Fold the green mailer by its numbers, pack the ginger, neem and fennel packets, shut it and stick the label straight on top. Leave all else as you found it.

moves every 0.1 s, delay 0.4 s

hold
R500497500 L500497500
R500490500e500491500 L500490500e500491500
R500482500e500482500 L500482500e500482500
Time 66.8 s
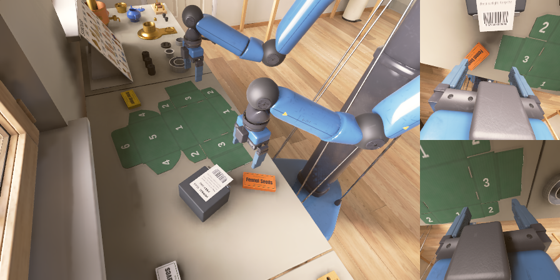C550 R490647467500600500452500588094e566611455 L537645361500600500452500588094e613610357

R500479500e500478500 L500479500e500478500
R501481500e501479500 L501481500e501479500
R501486500e501485500 L501486500e501485500
hold
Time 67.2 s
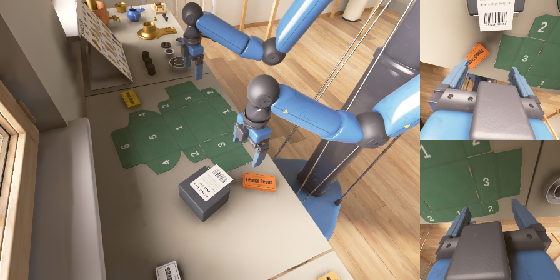C550 R490644467500600500452500588094e565610455 L537641361500600500452500588094e613608357

hold
hold
hold
hold
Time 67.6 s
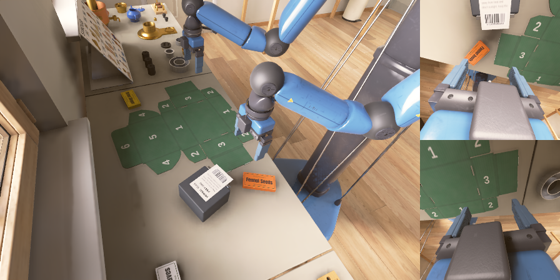C550 R490637467500600500452500588094e566601455 L537634361500600500452500588094e613600357

B500499500
B500495500
B499488501
B499480502
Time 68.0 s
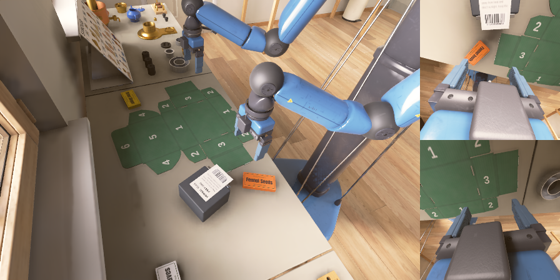C550 R490637467500600500452500588094e566601455 L537635361500600500452500588094e613600357

B498473502
B498467502
R499501502 B498461502
B498456503
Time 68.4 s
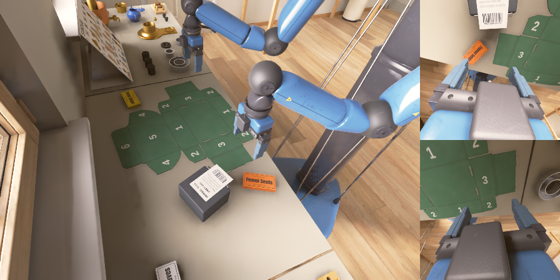C550 R489636469500600500452500588094e565601457 L536634363500600500452500588094e612600359

B497453504
B497451504
B498449503
B498448503
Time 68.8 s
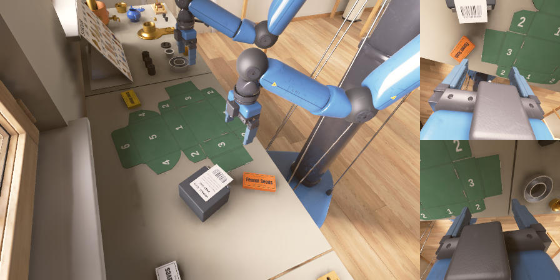C550 R481637483500600500451500587094e558601469 L529634377500600500451500587094e606600371

B497448504
B497450504
B497452504
B498456503
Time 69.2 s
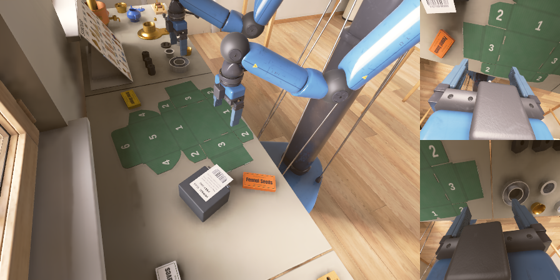C550 R471637501500600500450500587094e548601488 L520634396500600500450500587094e597600391

B498461503
B498466502
B498472502
B499479501
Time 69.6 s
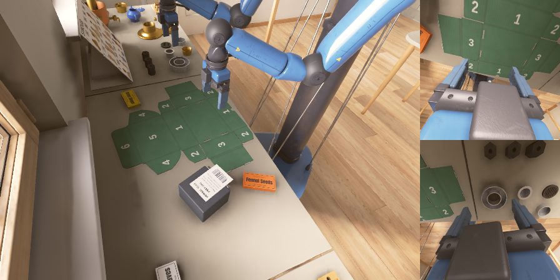C550 R460637519500600500449500586094e537601507 L510634414500600500449500586094e588600410

B500486501
B500493501
hold
hold
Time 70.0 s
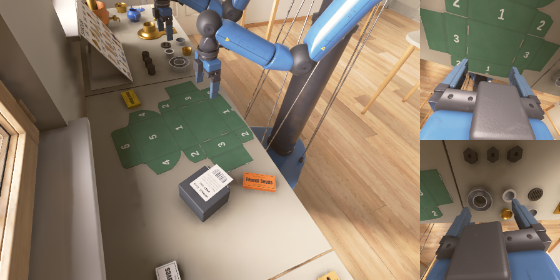C550 R453637531500600500448500586094e530601520 L504634427500600500449500586094e581600424

hold
hold
hold
R510507481500500500490 L509508502499515500500
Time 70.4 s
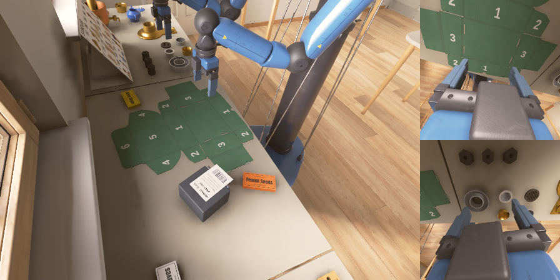C550 R452637533500600500448500586094e528601523 L503634428500600500448500586094e579600427

R520513459 L519517502499530500500
R524515451500501500500 L524521501499535501500
R525514451 L525520501499535501500
R524515452 L524520502498534500500
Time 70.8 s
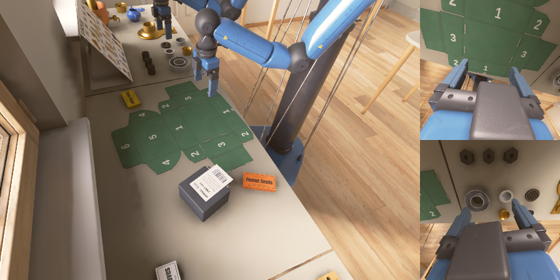C550 R452637532500600500449500586094e528601523 L503635428500600500451500587094e579600427

R523516454 L522520503498534500500
R523516454499501500500 L521520503499535500500
R523516453 L522520503499535501500
R523515452 L523520502498535501500
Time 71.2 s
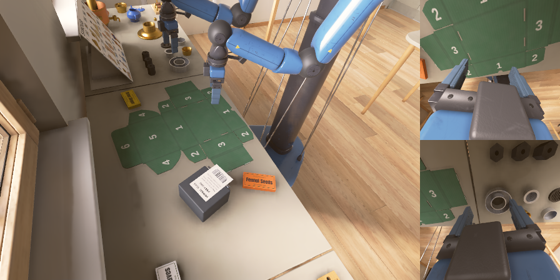C550 R463644510500600501449499586084e538605518 L514644429499600498502502600094e590604428

R523515452 L523520502498535500500
R524515452500501500500 L523520502499535500500
R523516453 L521519502499532500500
R523516453 L513511502499520500500
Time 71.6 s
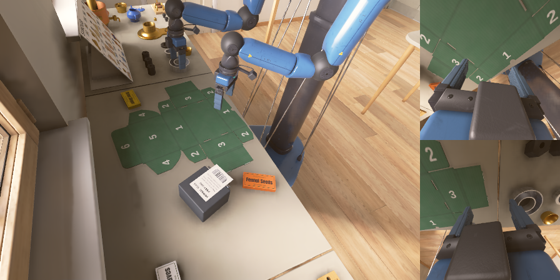C550 R473651490500600500450500587084e547606515 L524653430497600497552504585094e603606428

R523516452 L504503501
R522515452499501499500
R520514455
R513509472
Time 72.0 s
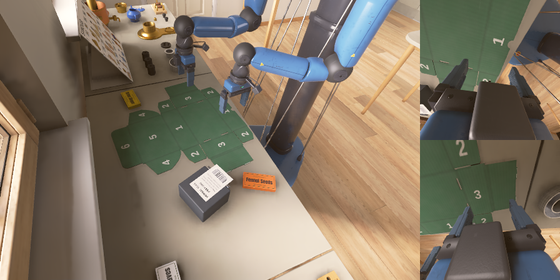C550 R483658468499600501451499587084e549606513 L533661431495600497586506550094e615607427

L500500500
R500499500499500500500
hold
hold
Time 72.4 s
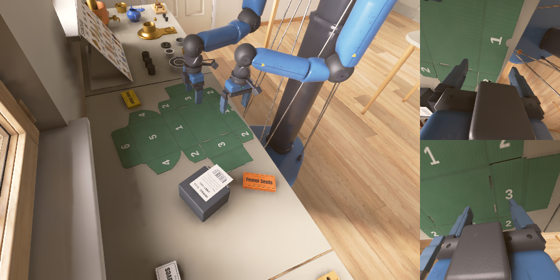C550 R492665449500600501451499587084e547605507 L533661431495600497587506548094e616607427

hold
hold
hold
hold
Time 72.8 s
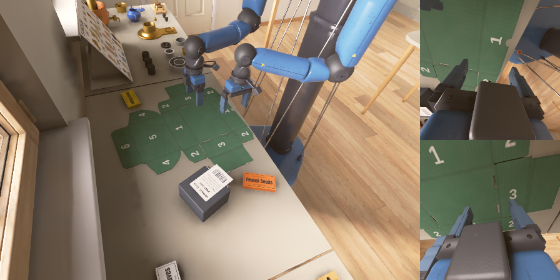C550 R493665448500600500451500587084e547605506 L533661431495600497587506548094e616607427

L501499500
hold
hold
hold
R501516499 L500509500
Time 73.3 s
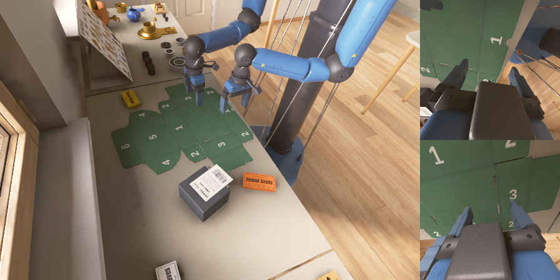C550 R492665448500600500451500587084e547605506 L533662431495600497587506548094e616607427

R501531499 L500517500
R501528499 L501520500
R500517499 L501518499
R500512500 L501511500
